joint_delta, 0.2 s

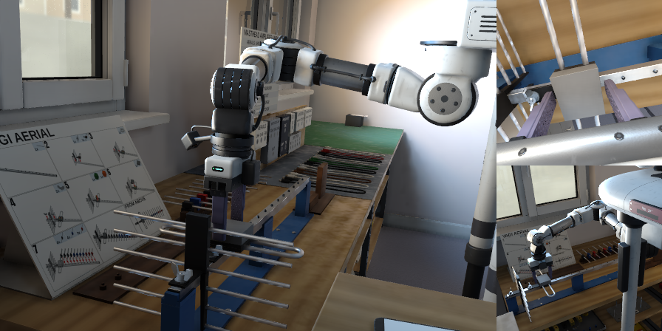R joints 8 99 -96 110 -83 82 101, 562 342 140, -1 0 -100, 1 -100 0, 68. Torso joints 600. Base. Camera 282 1065 410, 32 -92 -21, -94 -34 6

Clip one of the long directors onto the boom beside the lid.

R513519525500526517489500 B500500500
